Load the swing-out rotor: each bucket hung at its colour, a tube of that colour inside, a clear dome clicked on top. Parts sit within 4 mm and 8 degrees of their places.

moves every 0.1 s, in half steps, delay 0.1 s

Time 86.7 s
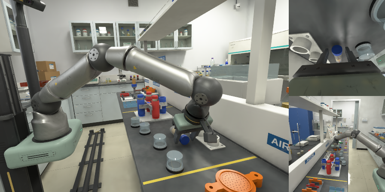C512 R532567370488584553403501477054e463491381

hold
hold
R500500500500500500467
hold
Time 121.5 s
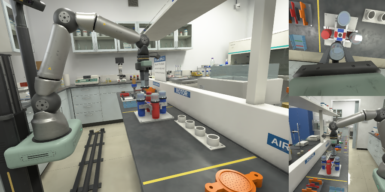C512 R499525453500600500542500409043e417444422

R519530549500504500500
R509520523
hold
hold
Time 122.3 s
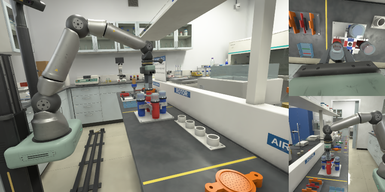C512 R504530465500600500540500408043e424449427

R500536500
R500540500
R500536500
R500530500
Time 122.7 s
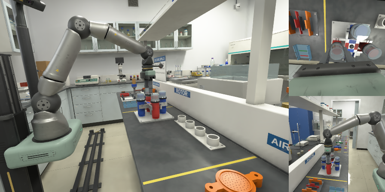C512 R504539465500600500540500408043e426450428

R500528500
R500528500
R500534500500500503500
R500544500
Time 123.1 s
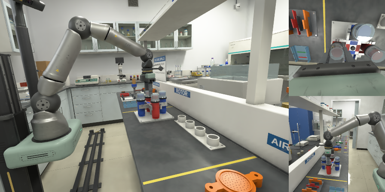C512 R503541465501600500540500408043e427450428

R500546500
R500542500
R500526500
R500508500499500502500
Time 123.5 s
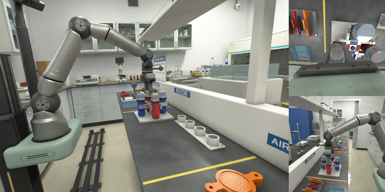C512 R503541465501600500540500408043e428450428

R500504500
hold
hold
R500500500500500500500
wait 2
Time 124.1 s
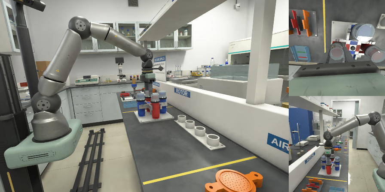C512 R503541465501600500540500408043e427450428

hold
R500500500500500500525
hold
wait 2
R497492500
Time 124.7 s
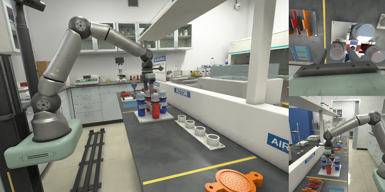C512 R503541465501600500540500408068e427450428

R491472498
R479448493
R464424491
R448414488
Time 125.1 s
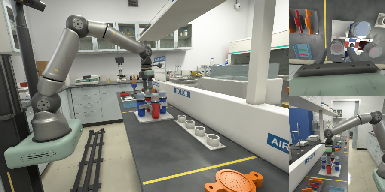C512 R501535464501600500540500408068e423448427

R432416485
R429436483
R439468486
R456496490
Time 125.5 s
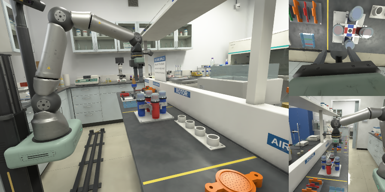C512 R487518461501600500540500408068e407441421

R481502495
R496500499
hold
hold
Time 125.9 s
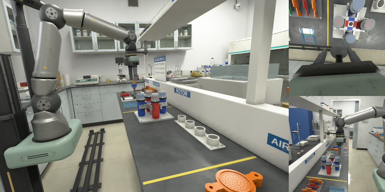C512 R482517459501600500540500408068e402440419

hold
hold
hold
hold
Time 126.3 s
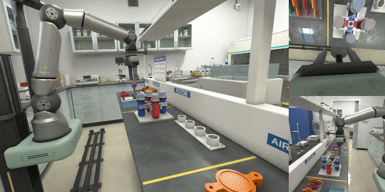C512 R482517459501600500540500408068e402440419

hold
hold
hold
hold
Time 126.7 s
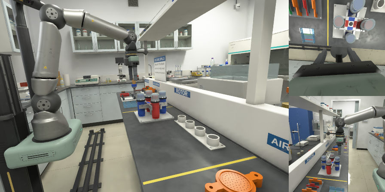C512 R482517459501600500540500408068e402440419

done
